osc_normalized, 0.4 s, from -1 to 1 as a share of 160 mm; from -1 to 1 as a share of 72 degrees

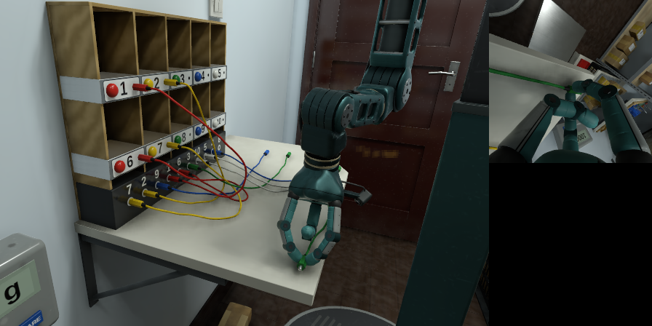R 61 325 21, -17 48 -86, -28 81 51, 19, tips 0 30 106, 10 6 151, -10 6 151. Base. Camera -150 751 353, 60 -72 -35, -76 -65 4

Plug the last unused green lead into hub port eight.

[0.108, -0.190, 0.472, 0.122, 0.163, 0.121, 0.75, 0.000, 0.000, 0.000, 0.000, 0.000, 0.000, 0.000, 0.000, 0.000, 0.000, 0.000, 0.000]
